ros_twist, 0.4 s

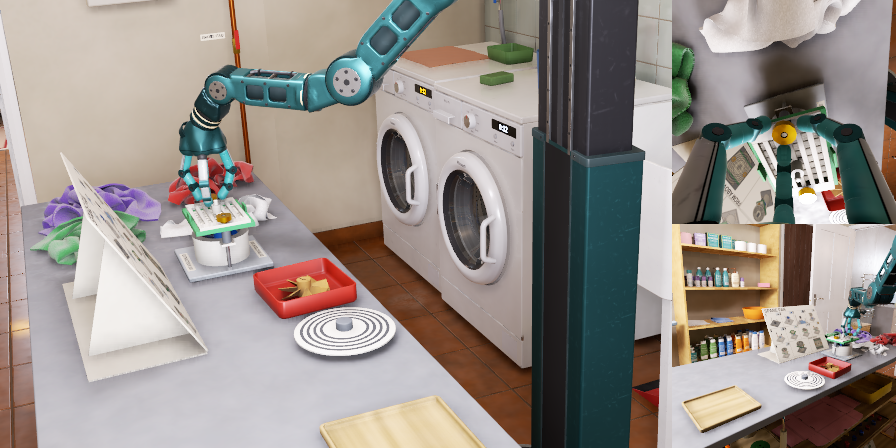R 556 -303 943, 0 0 -100, -77 64 0, 36, tips 0 -26 152, 23 13 153, -23 13 153. Base. Camera 625 1483 1514, -17 -92 -35, -98 20 -7

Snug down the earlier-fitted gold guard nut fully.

twist: {linear: {x: 0.000, y: 0.000, z: 0.000}, angular: {x: 0.00, y: 0.00, z: 0.00}}
gripper: {position: 0.021}
thumb: {thumb_x: 0.000, thumb_y: 0.018, thumb_z: -0.005}
index: {index_x: -0.020, index_y: -0.013, index_z: -0.007}
middle: {middle_x: 0.021, middle_y: -0.011, middle_z: -0.007}
cmd_vel: {linear: {x: 0.000, y: 0.000}, angular: {z: 0.000}}
